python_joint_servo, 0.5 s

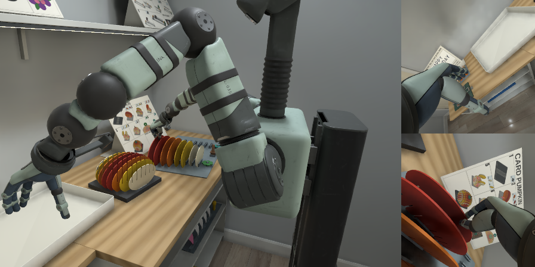R joints 115 32 -19 56 -13 -13 -35, 612 -571 118, 1 -33 -94, 100 2 0, 0, tips 13 33 104, 14 45 106, 5 37 59, -8 34 52. L joints 154 -13 -58 122 -55 -10 -15, 440 349 298, 0 0 -100, -100 0 0, 81, tips 13 10 103, 18 -89 104, 3 -89 105, -11 -90 102. Torso joints 730. Base. Camera 49 712 607, 24 -92 -31, -96 -27 4
right.servo_j([1.999, 0.562, -0.326, 0.985, -0.227, -0.224, -0.602])
right.gripper.move(0.000)
right.move_thumb(0.013, 0.033, 0.104)
right.move_index(0.014, 0.045, 0.106)
right.move_middle(0.005, 0.037, 0.059)
right.move_ring(-0.008, 0.034, 0.052)
left.servo_j([2.691, -0.222, -1.007, 2.128, -0.958, -0.171, -0.255])
left.gripper.move(0.081)
left.move_thumb(0.013, 0.010, 0.103)
left.move_index(0.018, -0.089, 0.104)
left.move_middle(0.003, -0.089, 0.105)
left.move_ring(-0.011, -0.090, 0.102)
torso.move(0.730)
base.move(0.000, 0.000, 0.000)

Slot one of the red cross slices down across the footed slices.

right.servo_j([2.215, 0.439, -0.387, 1.210, -0.163, -0.212, -0.588])
right.move_thumb(0.014, 0.042, 0.102)
right.move_index(0.016, 0.035, 0.102)
right.move_middle(0.005, 0.037, 0.054)
right.move_ring(-0.008, 0.034, 0.049)
left.servo_j([2.691, -0.221, -1.008, 2.128, -0.959, -0.171, -0.256])
